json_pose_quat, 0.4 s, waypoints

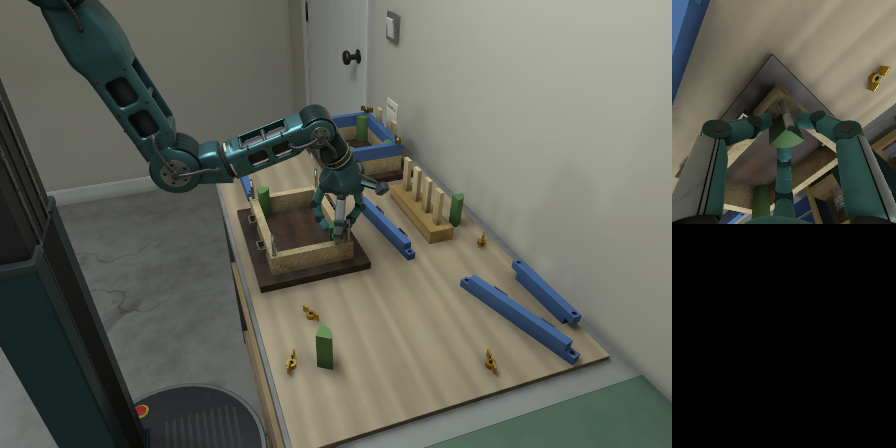R 481 -37 99, -14 -7 -99, -96 -22 15, 34, tips 0 -25 152, 22 13 153, -22 13 152. Base. Camera 216 -878 709, 25 79 -56, 95 -31 -2
{"arm": {"position": [0.481, -0.037, 0.099], "rotation": [0.070, 0.782, -0.619, -0.033], "gripper": 0.034, "thumb": [0.000, -0.025, 0.152], "index": [0.022, 0.013, 0.153], "middle": [-0.022, 0.013, 0.152]}, "base": [0.000, 0.000, 0.000]}

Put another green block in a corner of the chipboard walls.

{"arm": {"position": [0.489, -0.036, 0.152], "rotation": [0.055, 0.796, -0.603, -0.021], "gripper": 0.043, "thumb": [0.000, -0.030, 0.153], "index": [0.026, 0.015, 0.153], "middle": [-0.026, 0.015, 0.152]}}
